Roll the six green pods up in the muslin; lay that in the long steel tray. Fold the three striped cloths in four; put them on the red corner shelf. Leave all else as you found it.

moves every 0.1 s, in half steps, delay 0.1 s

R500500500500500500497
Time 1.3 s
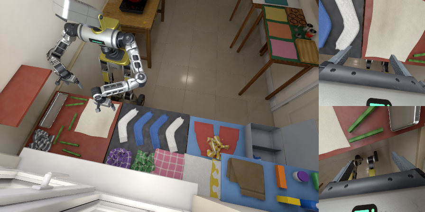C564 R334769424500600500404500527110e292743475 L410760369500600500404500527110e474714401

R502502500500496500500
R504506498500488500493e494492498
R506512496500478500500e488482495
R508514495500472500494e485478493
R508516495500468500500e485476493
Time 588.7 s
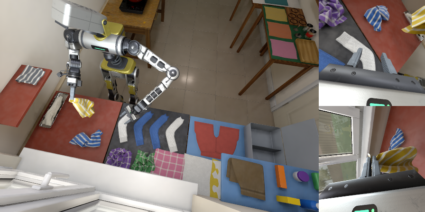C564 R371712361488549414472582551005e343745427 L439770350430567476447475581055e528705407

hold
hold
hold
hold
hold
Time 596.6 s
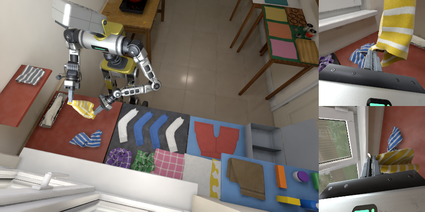C564 R366717359489553416483582554005e343748432 L391755356428533439447530579002e498747413

R490510497502506494500 L509488487490498475500
R490510497502506494500 L509486487492500475500
R490512495502504494500 L509486487492498475500
R490512495502504494500 L507488487490498475500
R490512495502506494500 L505486488490498475500
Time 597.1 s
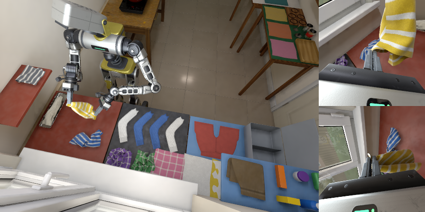C564 R364720358488555417491582556005e343750434 L394751352438543435455549575002e497742405

R490514495502506494500 L505484486492498475500
R490514495502506494500e494502506 L505486488492498477500
R489514493502506494500 L507486487490498477500
R489512493502504494500 L505486488490500475500
R490514495502504494500 L505486488492500475500
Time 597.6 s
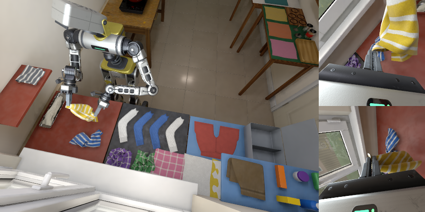C564 R361724356486557419499582558005e343751436 L396747348450550429467564569002e492739398

R488518495504504494500 L505484486492500475500e482476469
R485520493504502494500 L503484486494504474500
R485520491502502494500 L501484488496506474500
R485522491504502494500 L501484488498506474500
R487524491503502492500 L501482488498504474500
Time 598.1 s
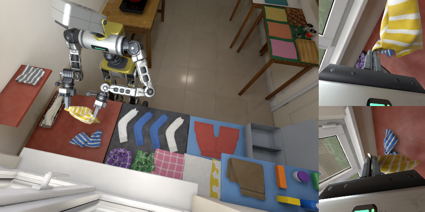C564 R357729354488560421506580560005e342752438 L397743345462557427487575565002e487733390

R485524491503502492500 L501484488498504476500
R485522489504502494500 L499484490496506476500
R487520491502502494500 L499484490496506474500
R491518493502500494500 L501488492499504480500
R492514497502500496500 L502492494499504486500
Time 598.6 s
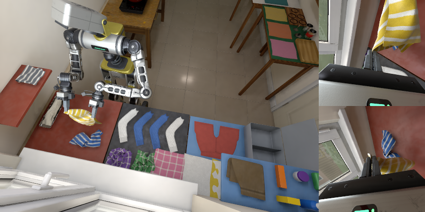C564 R353735351491563423512578562005e342753441 L397738342473563427508577563002e481726383

R496506498
L500498500
hold
hold
hold
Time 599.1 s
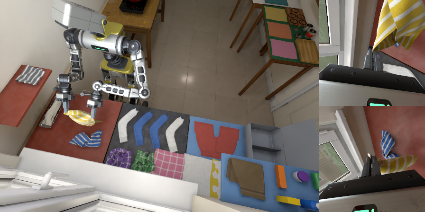C564 R352737351492564423514577563005e342753442 L397737341475564427514577563002e479724382

hold
hold
hold
hold
hold
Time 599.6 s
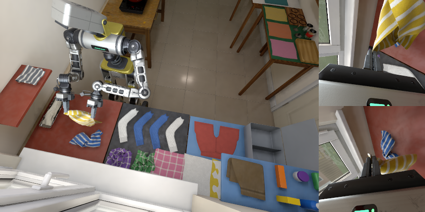C564 R352737351492564423514577563005e342753442 L397737341475564427514577563002e479724382

hold
hold
hold
hold
hold
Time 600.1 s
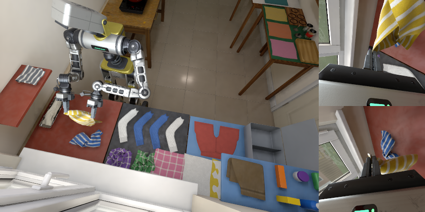C564 R352737351492564423514577562005e342753442 L397737341475564427514577563002e479724382

hold
hold
R500498502500500500505
R500496504500500500519
R500494506
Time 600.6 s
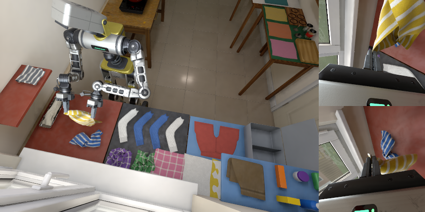C564 R352737351492564423514577563009e342753442 L397737341475564427514577563002e479724382

R501490510500500500515 L500496498498500500500
R499484520 L496478494492500501500
R498480528500500498504 L491458493486500503500
R502490524499502488500 L489456491486500503500
R509502513498504478500e511510511 L491460489488500503500
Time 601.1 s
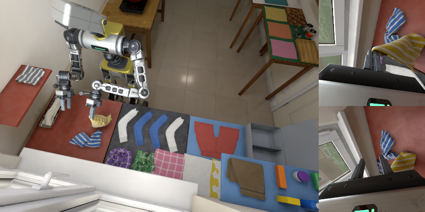C564 R352733355492564423514577562043e342754442 L396732340475560424513580558002e479723381

R512510505498506472500e517512515 L493466488492500503500
R514512501498506468500 L495472490494500500500
R514514501497504466500 L495472490492500501500
R516516499497506464500 L495472488492500503500
R516518499497506466500 L495472488494500502500
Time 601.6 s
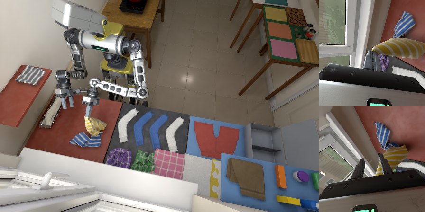C564 R355736357506562422537571560043e348757446 L394723337474553419512585551002e476720378

R516518499497506466500 L495472488494500502500
R514516497497506466500 L493474490492500501500
R514516497497506466500 L493474490492500501500
R514516499497504466500e524506524 L495472490494500502500
R516516499496504466500e508506527 L495472488494500502500
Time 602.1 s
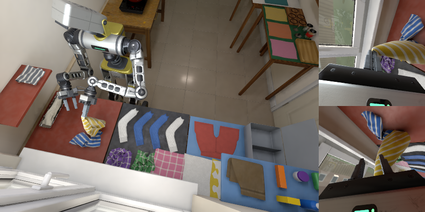C564 R359740357521556420562556555043e357759452 L393716334473547416511588546002e474717377

R514514497496506466500e500506528 L495474488492500501500
R512516497497506466500e506506526 L495472490492500501500
R514516499497506466500e506504526 L495472490494500502500
R516514499497506466500e502504528 L495472490494500502500
R514514497497506466500e506502526 L495472490492500501500
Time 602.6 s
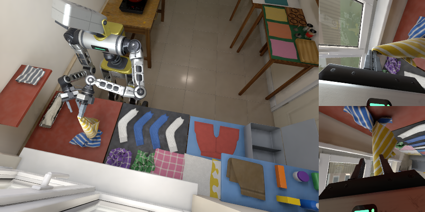C564 R363745356534545417580534550043e359761460 L392708331472541413509591541002e473714375

R512514497497506466500e506502526 L495472488492500501500
R512514499497504466500e500502526 L495474488494500502500
R512514499498504468500e506502524 L495472490494500502500
R510512497496504474500e505502518 L495478492494500500500
R506508500497504482500e499502514 L498486494496500500500
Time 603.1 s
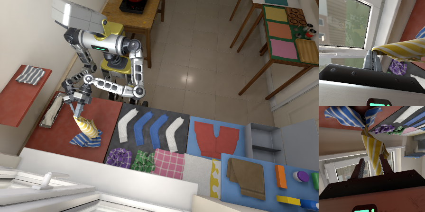C564 R367749356542530414589507546043e361761466 L390700328472536411508593535002e471711374

R502504500499502492500e497500508 L498494498
hold
L500500500
hold
hold
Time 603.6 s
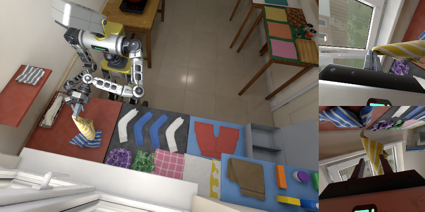C564 R368750355543526413590500544043e360761468 L390698327472534410508594533002e471710374

hold
hold
hold
hold
hold
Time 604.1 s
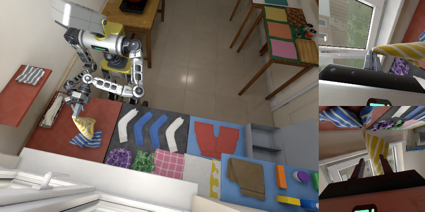C564 R368750355543526413590500544043e360761468 L390698327472534410508594533002e471710374

hold
hold
hold
hold
hold
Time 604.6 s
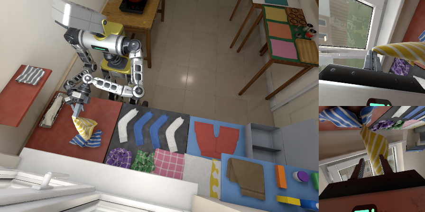C564 R368750355543526413590500544043e360761468 L390698327472534410508594533002e471710374

hold
hold
hold
hold
hold
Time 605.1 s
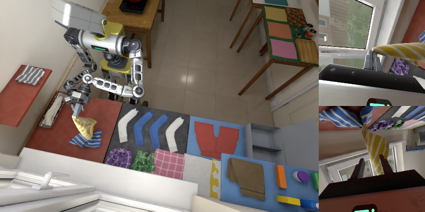C564 R368750355543526413590500544043e360761468 L390698327472534410508594533002e471710374

hold
hold
hold
hold
hold
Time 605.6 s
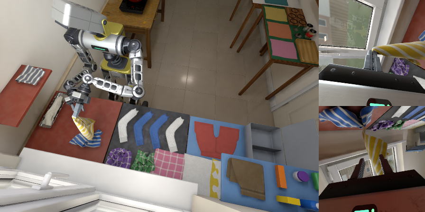C564 R368750355543526413590500544043e360761468 L390698327472534410508594533002e471710374

hold
hold
hold
hold
hold
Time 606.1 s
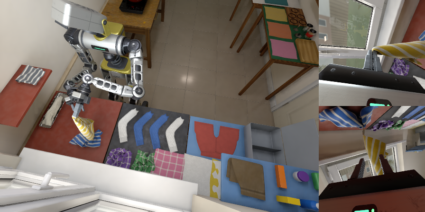C564 R368750355543526413590500544043e360761468 L390698327472534410508594533002e471710374

hold
hold
hold
hold
hold
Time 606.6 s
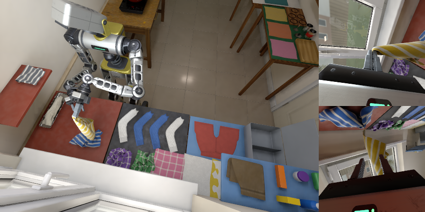C564 R368750355543526413590500544043e360761468 L390698327472534410508594533002e471710374

hold
hold
hold
hold
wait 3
R504500502499498508500
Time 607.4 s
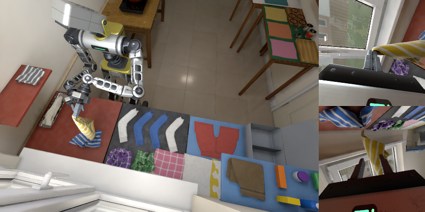C564 R368750355543526413590500544043e360761468 L390698327472534410508594533002e471710374

R508498501495498518500
R510498501492496527500
R512498501490494531500
R512498503491494535500
R514498503491496535497
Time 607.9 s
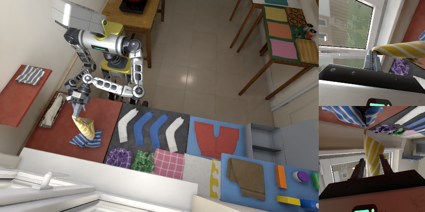C564 R370749356540530413586523547043e359762469 L390698327472534410508594533002e471710374

R514498503491496535500
R512496501491494535500
R512496501491494535500
R512496501491496535500
R512496503489496535500
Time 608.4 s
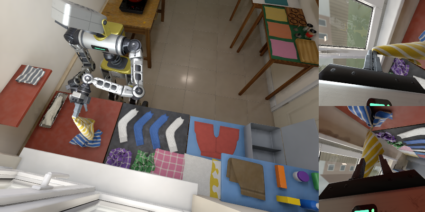C564 R374748356533534412570554547040e357762470 L390698327472534410508594533002e471710374

R512496503489494535500
R512498501491494535500
R512496501491494535500
R512496501491496535500e490500497
R512496499491496535497
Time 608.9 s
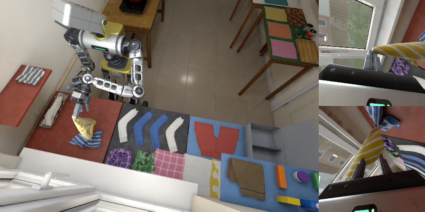C564 R377747357525535410545578543040e356762470 L390698327472534410508594533002e471710374

R514496499491494535500
R514496499490494533500
R512496497490496533500
R512496497491496535500
R512496497491494535500
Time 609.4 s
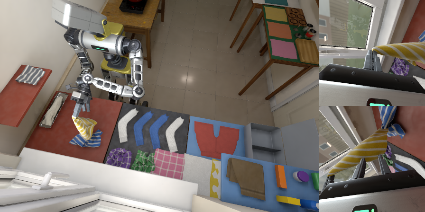C564 R381746356518533407514592536037e354762469 L390698327472534410508594533002e471710374

R512496497491494535500
R512496495495494534500
R512498495499494536500e486496475
R512500495501492536500
R514498495503492536497
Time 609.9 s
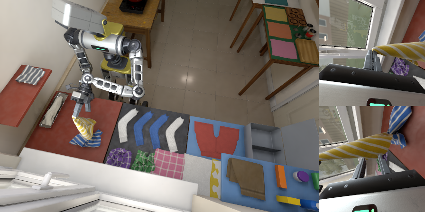C564 R384745355512534407480593531037e352761466 L390698327472534410508594533002e471710374

R514498495503492536497
R514498493501492536500
R511498491501494536500
R511498491503494534500
R511496491503492534500
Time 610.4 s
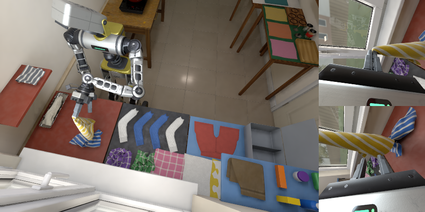C564 R388745353506538408447580529034e350760458 L390698327472534410508594533002e471710374

R511496491501492536500e489490465
R511498491501492536500e489490465
R511498489501492536500e496490466
R511498489503492536500e500488468
R511496489503494536497e500488468
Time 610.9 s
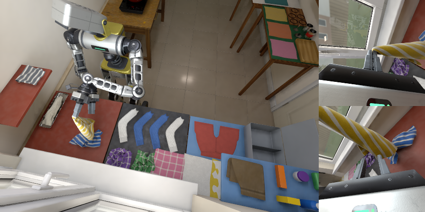C564 R391744351499540408421556525034e348757448 L390698327472534410508594533002e471710374

R511496491501494534500
R511496489501492534500
R511496489501492536500
R511496489501492536500
R513498489503492536500
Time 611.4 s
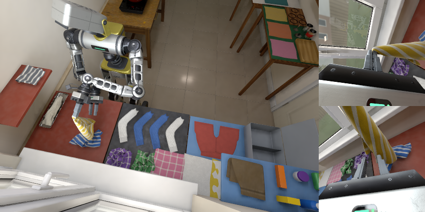C564 R394743348492539408405525519031e349754440 L390698327472534410508594533002e471710374

R511498491503494534500
R510496493500496526500
R506498494499496518500e497488482
R502498496501498510500
hold
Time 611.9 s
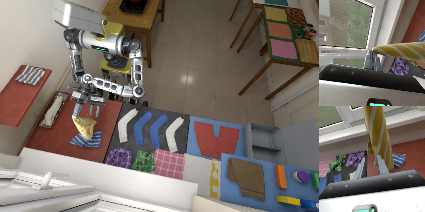C564 R396742345486537408401500515031e349751434 L390698327472534410508594533002e471710374

hold
hold
R505502492500504498500
R509504483500508500497
R512502475500512500500
R514504469500516500500
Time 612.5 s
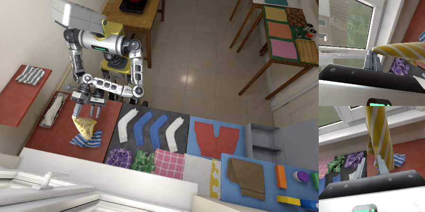C564 R397743344483537409402500518028e352750432 L390698327472534410508594533002e471710374

R509508465500516500500
R503510464500512500500
R495514462500508500500
R491514465500504500500
R492512473500502500500
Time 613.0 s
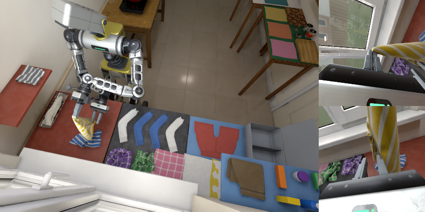C564 R399745334472537412405500530028e361746426 L390698327472534410508594533002e471710374

R495508482500502500500
R497504492
hold
hold
hold
